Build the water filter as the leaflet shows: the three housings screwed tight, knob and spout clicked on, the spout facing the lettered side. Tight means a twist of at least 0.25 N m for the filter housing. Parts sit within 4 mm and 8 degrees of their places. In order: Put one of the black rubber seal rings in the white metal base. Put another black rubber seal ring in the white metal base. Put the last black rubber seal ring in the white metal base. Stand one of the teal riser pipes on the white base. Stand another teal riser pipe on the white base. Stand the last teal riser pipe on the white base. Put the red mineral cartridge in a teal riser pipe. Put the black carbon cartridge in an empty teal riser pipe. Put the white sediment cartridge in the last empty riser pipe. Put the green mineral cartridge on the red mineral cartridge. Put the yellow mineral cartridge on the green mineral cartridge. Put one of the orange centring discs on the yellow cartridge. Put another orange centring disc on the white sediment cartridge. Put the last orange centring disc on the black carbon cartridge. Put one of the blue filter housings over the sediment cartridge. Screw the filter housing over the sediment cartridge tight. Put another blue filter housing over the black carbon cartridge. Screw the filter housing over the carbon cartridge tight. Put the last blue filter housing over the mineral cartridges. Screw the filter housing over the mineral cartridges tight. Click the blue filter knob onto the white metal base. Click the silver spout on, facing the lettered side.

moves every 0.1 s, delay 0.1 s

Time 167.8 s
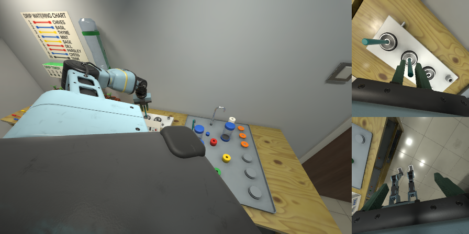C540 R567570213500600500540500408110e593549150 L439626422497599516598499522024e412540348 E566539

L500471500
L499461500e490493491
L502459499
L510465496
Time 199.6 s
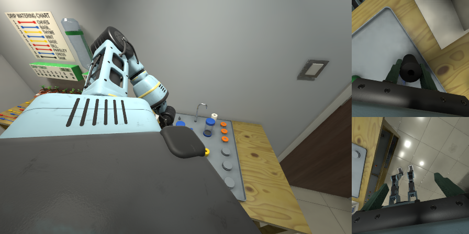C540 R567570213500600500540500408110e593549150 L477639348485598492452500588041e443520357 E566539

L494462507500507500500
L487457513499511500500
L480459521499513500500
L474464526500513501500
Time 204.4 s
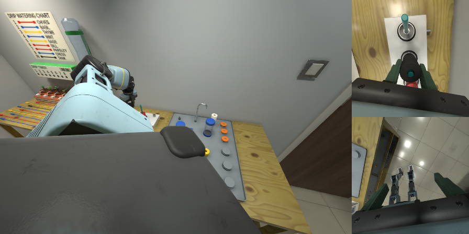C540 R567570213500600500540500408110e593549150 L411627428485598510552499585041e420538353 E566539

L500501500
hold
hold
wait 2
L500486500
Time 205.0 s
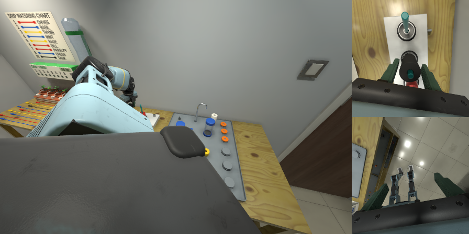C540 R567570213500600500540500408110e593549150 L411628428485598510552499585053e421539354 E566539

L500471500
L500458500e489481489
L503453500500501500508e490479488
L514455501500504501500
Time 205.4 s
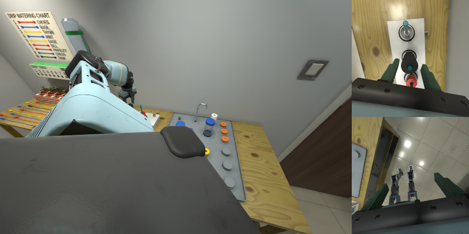C540 R567570213500600500540500408110e593549150 L411617428485598510552499585053e418534351 E566539

L528464502500508501500
L542476504501510501500
L551484504501510501500
L554490504501510501500
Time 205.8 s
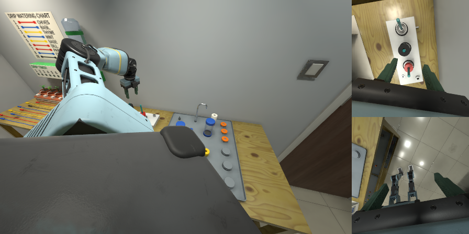C540 R567570213500600500540500408110e593549150 L422601429485598512561499579061e418526349 E566539

L555494505501510501500
L556497505501509501500
L556498504501509501500
L556497503501510501500e515523512
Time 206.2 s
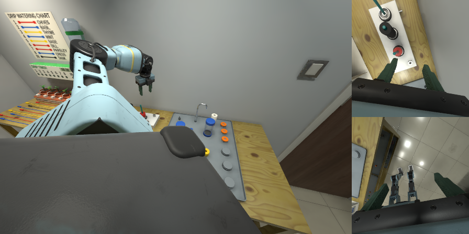C540 R567570213500600500540500408110e593549150 L447597431485598516572499570061e424528353 E566539

L556497502501511501500e516537514
L555497501502510501500e519554515
L553498500502509501500
L554497498502510500500
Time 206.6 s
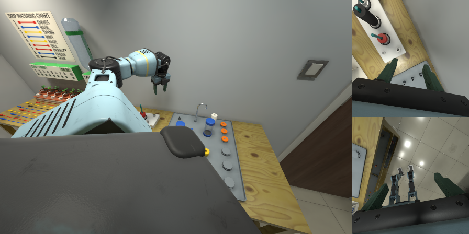C540 R567570213500600500540500408110e593549150 L471596431486597520582500558061e431544359 E566539

L556497496501510500500
L557495494502510501500
L557496492502510501500
L556496491502510501500
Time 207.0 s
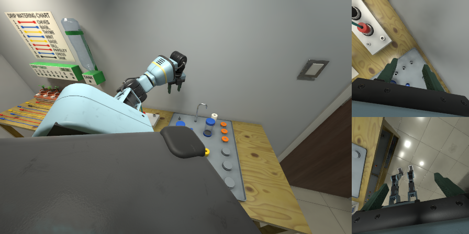C540 R567570213500600500540500408110e593549150 L494595429489597523589500545061e450563362 E566539

L556497489502510501500e539502500
L555497488502510501500e536498499
L554497487502510500500e534495498
L554498485502510500500e534496496
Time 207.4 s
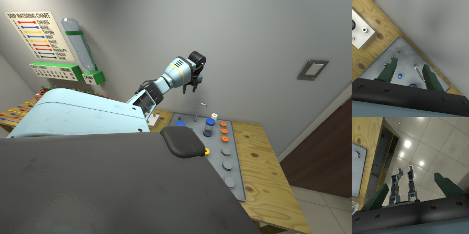C540 R567570213500600500540500408110e593549150 L519593425491596527595500531061e467564363 E566539

L553499485502510500500
L553505484501510500500
L553508485501510500500
L549516486502510500500
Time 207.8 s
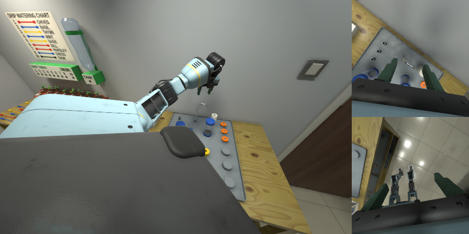C540 R567569213500600500540500408110e593549150 L542593418495595530599500516061e483563360 E566539

L544525487502510500500
L531536491502509499500
L518545496501507499500
L507548499
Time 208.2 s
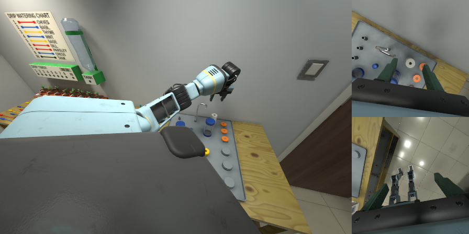C540 R567570213500600500540500408110e593549150 L561604412500594533600500502061e496565355 E566539

L502545500
L500536500
L499526500
L499514500
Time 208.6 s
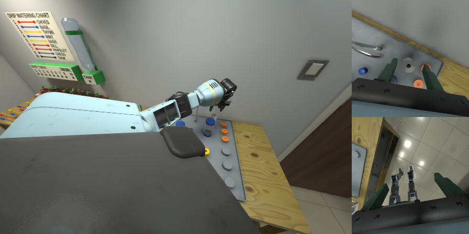C540 R567569213500600500540500408110e593549150 L563623412501594533600499499061e498572352 E566539

hold
hold
hold
L500514499501501500500
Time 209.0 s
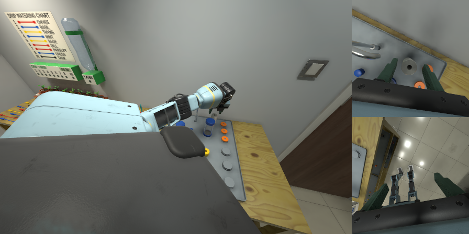C540 R567569213500600500540500408110e593549150 L563627412501594533600499499061e497574351 E566539

L500528499
L500530499
L501521499500501500500
L500511499
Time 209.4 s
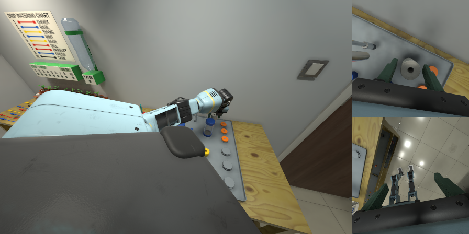C540 R567569213500600500540500408110e593549150 L563637411501594534600499498061e498577350 E566539

hold
hold
L500500500500500500473
hold
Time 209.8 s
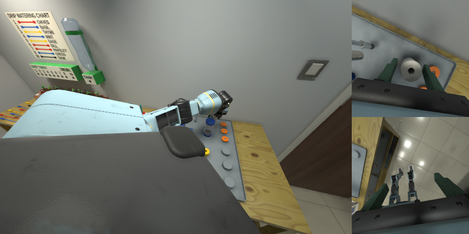C540 R567569213500600500540500408110e593549150 L563638411501594534600499498060e499578349 E566539

hold
hold
hold
L500500500500500500493
L500500500500500500504
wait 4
L500489500e499499500
L500476500e497495503
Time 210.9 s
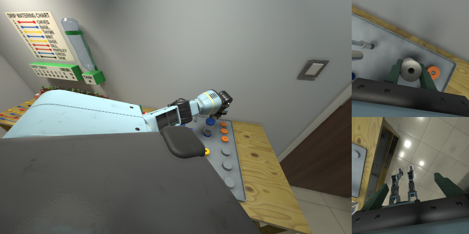C540 R567569213500600500540500408110e593549150 L563638411501594534600499498040e499578349 E566539

L500463500e495490507
L500457500
L500453500
L500451500
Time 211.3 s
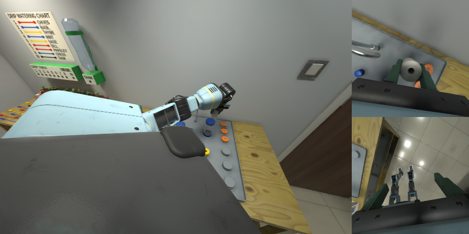C540 R567570213500600500540500408110e593550150 L563624411502594534600499497040e497574352 E566539

L499451500
L500452500
L500455500
L500460500
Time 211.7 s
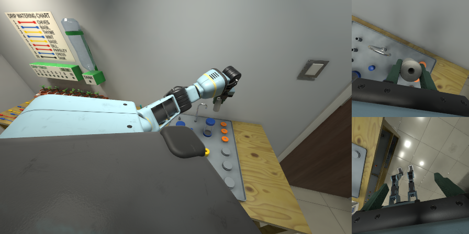C540 R567570213500600500540500408110e593549150 L563603411502594534600499497040e497565354 E566539

L500468500
L500476500
L500487500
hold
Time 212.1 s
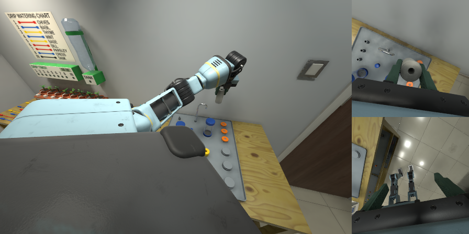C540 R567570213500600500540500408110e593549150 L563588411502594534600499497040e498558355 E566539

hold
B499501500
B492505500
B480513500
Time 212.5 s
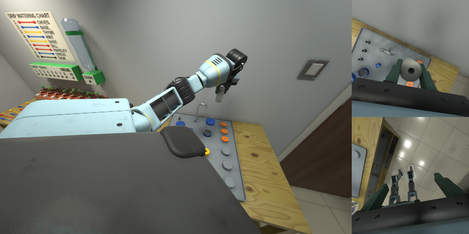C540 R567570213500600500540500408110e593549150 L563587411501594534600499497040e498557355 E566539

B470520500
B467522500
B473518500
B486509500
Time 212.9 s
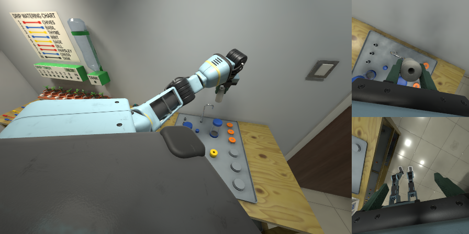C540 R567570213500600500540500408110e594550150 L563587411502594534600499497040e499557354 E566539

hold
hold
hold
hold
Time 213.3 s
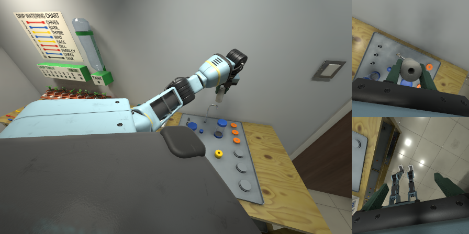C540 R567570213500600500540500408110e593549150 L563587411501594534600500497040e498557355 E566539

hold
hold
hold
hold
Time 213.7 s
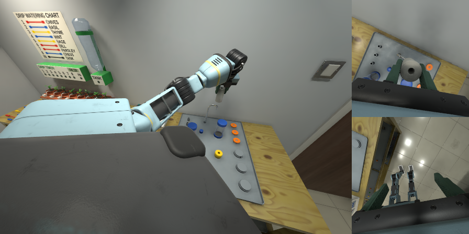C540 R567570213500600500540500408110e594549150 L563587411502594534600499497040e499557355 E566539

hold
L486500502500498500500e485500507
L472500504500496500500e470503513
L459501506500494500500
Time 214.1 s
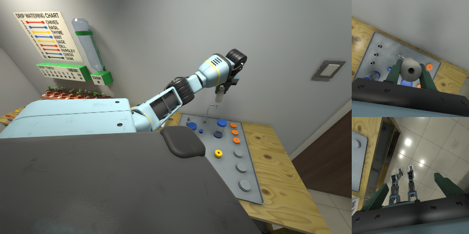C540 R567570213500600500540500408110e593549150 L561587412501594534600500498040e496558356 E566539

L451502507499493500500
L447500508499493500500
L446500508500492500500
L446500508500492500500
